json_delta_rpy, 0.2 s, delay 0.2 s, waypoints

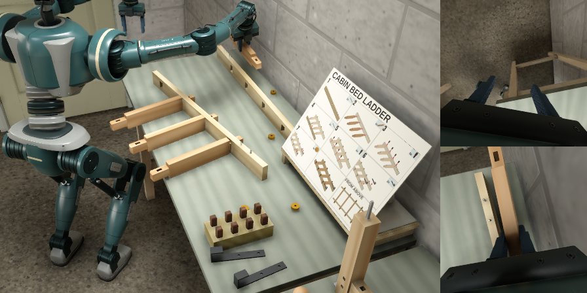R 579 -525 114, 34 12 -93, 62 -77 13, 23. L 587 14 113, -4 -1 -100, 22 -97 0, 75. Base. Camera -1176 -1064 964, 75 28 -60, 35 -94 0

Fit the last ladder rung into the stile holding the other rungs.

{"right": {"position": {"x": -1.6, "y": 1.8, "z": 20.1}, "rotation": {"roll": 0.1, "pitch": -0.1, "yaw": 0.0}, "grip": 0.00}, "left": {"position": {"x": -0.1, "y": 0.0, "z": 0.3}, "rotation": {"roll": 0.2, "pitch": 0.1, "yaw": 0.1}}, "base": {"forward": -0.6, "left": 0.6, "turn_left": -0.1}}
